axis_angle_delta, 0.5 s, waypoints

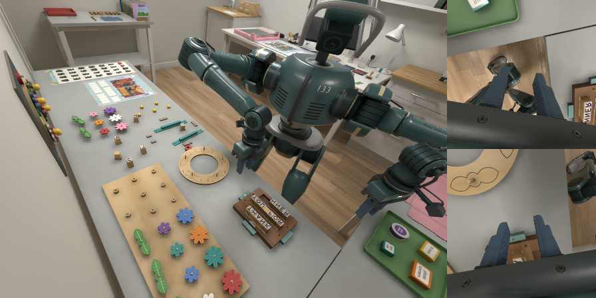R 378 -44 81, 0 0 -100, -95 30 0, 34. L 332 331 128, 1 1 -100, 76 -65 0, 34. Base. Camera 864 122 598, -66 -35 -66, -57 82 13

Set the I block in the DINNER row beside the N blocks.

right position: 1.7 -19.0 -0.1; rotation: 0.00 0.05 -1.00 5.5
left position: 0.0 0.0 0.0; rotation: 0.99 0.12 0.02 0.1
base: 0.0 0.0 0.0
